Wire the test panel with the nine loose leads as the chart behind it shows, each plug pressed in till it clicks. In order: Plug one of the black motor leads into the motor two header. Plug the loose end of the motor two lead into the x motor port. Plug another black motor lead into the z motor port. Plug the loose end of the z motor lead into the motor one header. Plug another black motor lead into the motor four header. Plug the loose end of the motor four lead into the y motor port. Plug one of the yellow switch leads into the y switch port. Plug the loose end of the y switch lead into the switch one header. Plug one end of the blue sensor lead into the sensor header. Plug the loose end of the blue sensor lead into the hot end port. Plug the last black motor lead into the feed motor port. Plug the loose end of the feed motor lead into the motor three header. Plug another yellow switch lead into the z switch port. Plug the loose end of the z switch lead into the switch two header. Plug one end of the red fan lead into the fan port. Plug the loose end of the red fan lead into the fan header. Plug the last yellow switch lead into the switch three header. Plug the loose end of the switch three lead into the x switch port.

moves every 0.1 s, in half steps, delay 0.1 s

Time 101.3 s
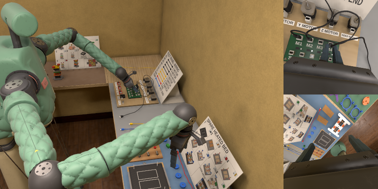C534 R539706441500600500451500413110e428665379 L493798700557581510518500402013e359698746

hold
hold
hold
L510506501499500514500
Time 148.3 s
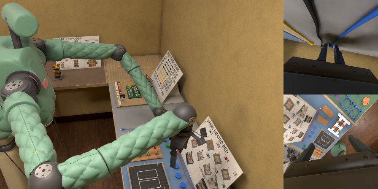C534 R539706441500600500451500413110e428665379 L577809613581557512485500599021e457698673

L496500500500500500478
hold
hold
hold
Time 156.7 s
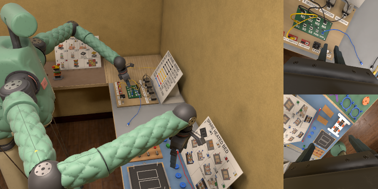C534 R539706441500600500451500413110e429665379 L478772679524597509540499408021e363685747

L500492398470462555500
L502498397466462553500e611528456
L501510400462462550500e591534458
L504520405457462546500e572548460
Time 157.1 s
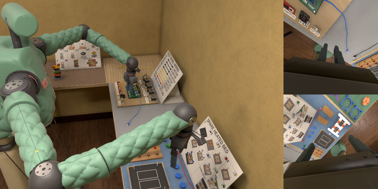C534 R539706441500600500451500413110e428665379 L479771658486598488564500423021e386689740

L506532404454460543500e557562462
L507544410452462537500e541570464
L509554413452462533500
L510564418453466527500
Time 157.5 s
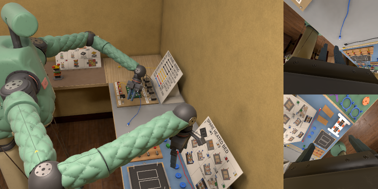C534 R539706441500600500451500413110e428665379 L481779637466580451583500444021e396700734

L510568427459470522500
L508568439467476515500
L506556455481486507500
L503538470492494502500
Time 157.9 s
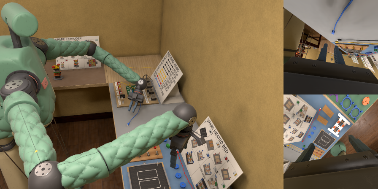C534 R539706441500600500451500413110e428665379 L483793623468559426592501461021e398717727

L500516488497498499500
L497504499
hold
hold
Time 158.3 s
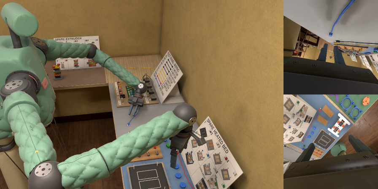C534 R539706440500600500451500413110e428665379 L484797620469557424593500462021e399722725

L491512489e513506490
L480526474502498499500
L474540464502496499500
L475548466
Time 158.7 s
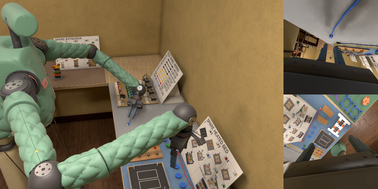C534 R539706441500600500451500413110e428665379 L481800616470558424593500463021e399722724

L483544475499498498500
L489536485
L495518496
hold
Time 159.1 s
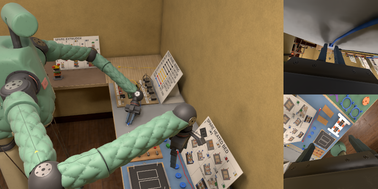C534 R539706441500600500451500413110e428665379 L479809612471557423593500464021e399728722

hold
L497500499500500500478
hold
hold
hold
